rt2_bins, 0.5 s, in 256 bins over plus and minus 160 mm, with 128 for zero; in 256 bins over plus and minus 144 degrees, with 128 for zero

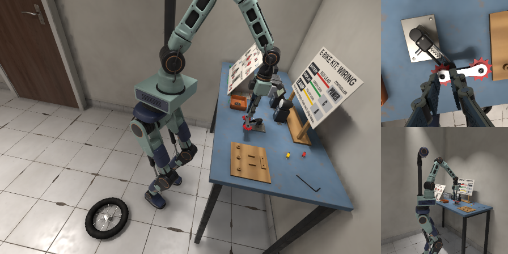R 426 133 121, 1 -1 -100, 44 -90 1, 20. Base. Camera 494 -709 662, -31 68 -66, 86 50 11

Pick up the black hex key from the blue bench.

0 166 109 133 127 128 171 218 128 128 128
